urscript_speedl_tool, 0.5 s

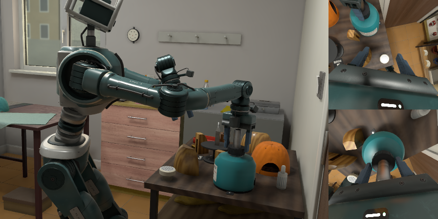R 278 335 1153, 0 100 -1, 79 0 -61, 68. L 79 238 1191, 34 88 -33, -71 1 -71, 77. Base. Camera 1284, 1 18 98, 100 -5 0

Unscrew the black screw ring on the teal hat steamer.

speedl(in_tool([0.000, 0.000, 0.000, 0.00, 0.00, -0.01]), a=5) # right
rq_move(198) # right
speedl(in_tool([0.000, 0.000, 0.000, 0.00, 0.00, 0.00]), a=5) # left
rq_move(76) # left
set_base([0.000, 0.000, 0.000])
